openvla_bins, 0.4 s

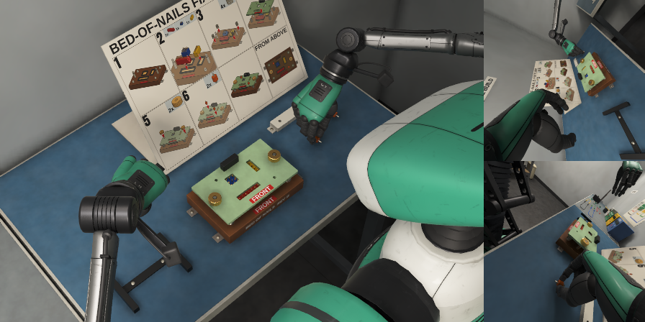R 157 -52 1460, -1 63 78, -68 57 -47, 2, tips 15 33 124, 16 56 125, 7 45 63, -10 42 56, -22 42 51. L -170 67 1130, -32 31 90, -55 71 -44, 46, tips 15 -17 124, 24 -78 126, 6 -78 126, -10 -40 66, -22 -39 60. Camera 1156, -1 -61 -80

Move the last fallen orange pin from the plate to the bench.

128 130 131 128 128 128 0 128 128 128 128 128 128 128 128 128 128 128 128 128 128 128 128 128 128 128 128 128 123 128 128 128 128 128 128 128 128 128 128 128 128 128 128 128
